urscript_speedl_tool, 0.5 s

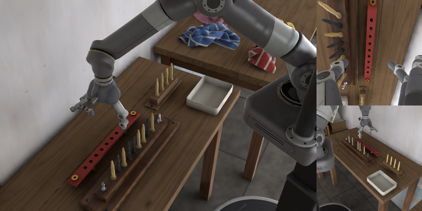R -183 972 1038, -4 100 2, -88 -4 47, 115, tips 0 -73 176, 30 123 159, 0 65 178, -30 125 157. Base. Camera 1965, 1 66 75, 100 -1 0

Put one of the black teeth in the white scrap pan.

speedl(in_tool([-0.073, -0.092, -0.044, -0.04, 0.01, -0.27]), a=5)
rq_move(122)
set_thumb([0.000, 0.024, 0.000])
set_index([0.000, 0.000, 0.000])
set_middle([0.000, -0.035, 0.000])
set_ring([0.000, 0.000, 0.000])
set_base([0.000, 0.000, 0.000])
